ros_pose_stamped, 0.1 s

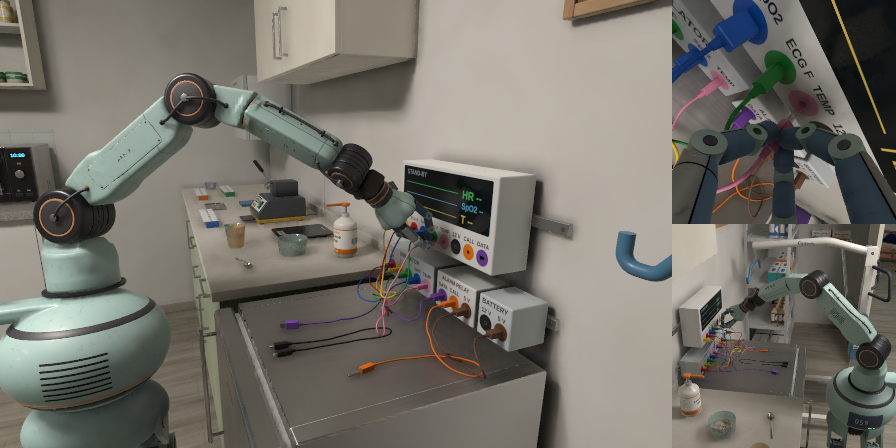R -312 -730 216, -6 -74 -68, -89 -27 37, 5, tips 0 -14 146, 3 2 142, -12 6 146. Base. Camera -1089 -197 483, 90 -36 -24, -37 -93 0
pose: {position: {x: -0.3115, y: -0.7300, z: 0.2163}, orientation: {x: 0.776, y: -0.486, z: 0.187, w: 0.357}}
gripper: {position: 0.0045}
thumb: {thumb_x: 0.0000, thumb_y: -0.0138, thumb_z: 0.1456}
index: {index_x: 0.0034, index_y: 0.0017, index_z: 0.1423}
middle: {middle_x: -0.0115, middle_y: 0.0065, middle_z: 0.1458}
base: {forward: 0.0000, left: 0.0000, turn_left: 0.000}

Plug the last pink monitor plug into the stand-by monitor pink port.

pose: {position: {x: -0.3115, y: -0.7344, z: 0.2157}, orientation: {x: 0.775, y: -0.486, z: 0.187, w: 0.357}}
gripper: {position: 0.0005}
thumb: {thumb_x: 0.0000, thumb_y: -0.0048, thumb_z: 0.1409}
index: {index_x: 0.0032, index_y: 0.0016, index_z: 0.1423}
middle: {middle_x: -0.0041, middle_y: -0.0041, middle_z: 0.1398}
